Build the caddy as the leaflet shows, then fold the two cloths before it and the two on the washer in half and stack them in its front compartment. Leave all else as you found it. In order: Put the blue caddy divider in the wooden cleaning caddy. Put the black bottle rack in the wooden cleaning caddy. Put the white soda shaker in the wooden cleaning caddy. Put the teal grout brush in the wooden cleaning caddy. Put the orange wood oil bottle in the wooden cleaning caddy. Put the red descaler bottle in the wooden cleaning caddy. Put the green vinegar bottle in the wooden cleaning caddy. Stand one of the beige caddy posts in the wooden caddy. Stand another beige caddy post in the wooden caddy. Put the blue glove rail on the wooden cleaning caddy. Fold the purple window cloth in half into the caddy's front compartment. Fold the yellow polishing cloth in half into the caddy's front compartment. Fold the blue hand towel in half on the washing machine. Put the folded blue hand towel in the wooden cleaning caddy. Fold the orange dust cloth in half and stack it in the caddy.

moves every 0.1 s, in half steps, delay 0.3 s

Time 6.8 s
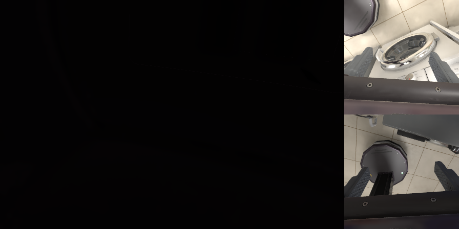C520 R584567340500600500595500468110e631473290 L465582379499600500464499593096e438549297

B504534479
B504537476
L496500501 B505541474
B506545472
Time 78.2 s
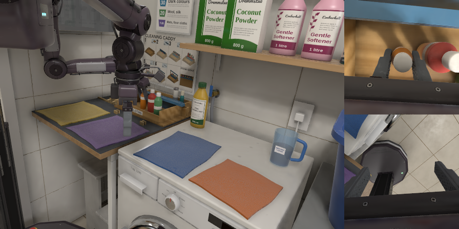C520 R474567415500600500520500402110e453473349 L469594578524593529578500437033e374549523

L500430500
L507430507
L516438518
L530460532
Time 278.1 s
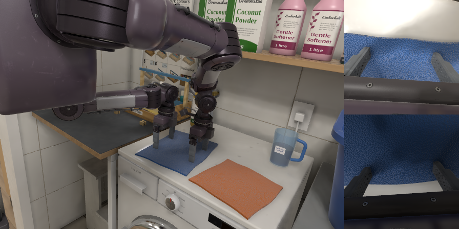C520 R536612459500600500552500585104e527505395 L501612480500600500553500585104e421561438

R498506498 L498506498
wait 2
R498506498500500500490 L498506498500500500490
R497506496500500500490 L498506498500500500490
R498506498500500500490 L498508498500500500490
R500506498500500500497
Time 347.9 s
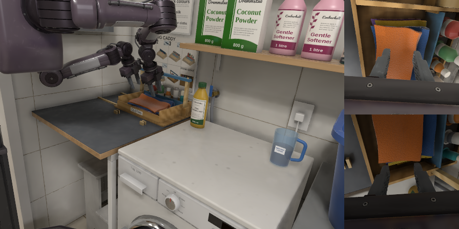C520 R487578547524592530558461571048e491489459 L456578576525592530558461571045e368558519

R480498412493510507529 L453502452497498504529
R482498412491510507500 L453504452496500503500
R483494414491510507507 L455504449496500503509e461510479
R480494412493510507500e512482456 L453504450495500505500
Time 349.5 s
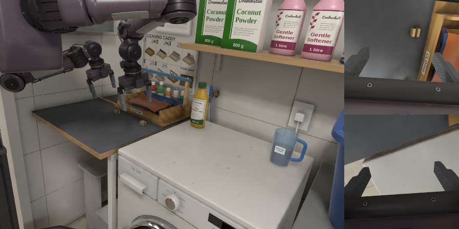C520 R472575486514598511576482562108e503481424 L424580543518596522560472575108e335564509

hold
hold
hold
hold
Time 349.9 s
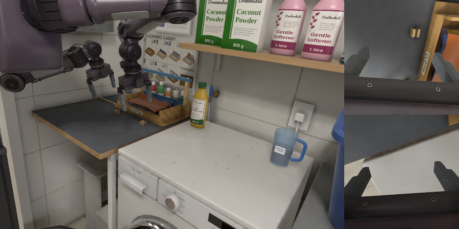C520 R472575486514598511576482562108e503481424 L424580543518596521560472575108e335564509

hold
hold
hold
hold
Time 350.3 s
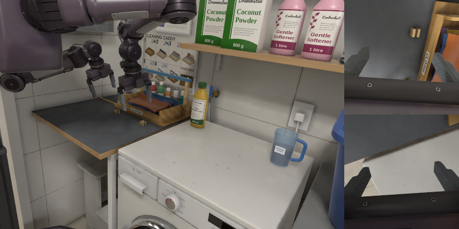C520 R472575486514598511576482562108e503481424 L424580543518596521560472575108e335564509

done
